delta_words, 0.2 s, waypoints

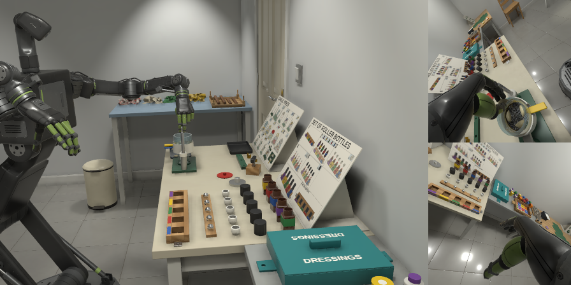R -430 285 979, -1 100 0, 98 1 -18, 96, tips 15 -12 123, 21 106 124, 4 106 125, -13 107 122, -28 104 102. L -157 412 1666, -1 100 0, -19 0 98, 6, tips 15 -36 125, 23 -57 125, 6 -58 126, -10 -43 56, -22 -42 51. Base. Camera 597, -1 28 96, 100 3 0

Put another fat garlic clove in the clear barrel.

R right 0 tipaway 0t500500500 L down 12 away 1 cw 10 close 6t501488496i499505498m499508496r500500500l500500500 B500500500
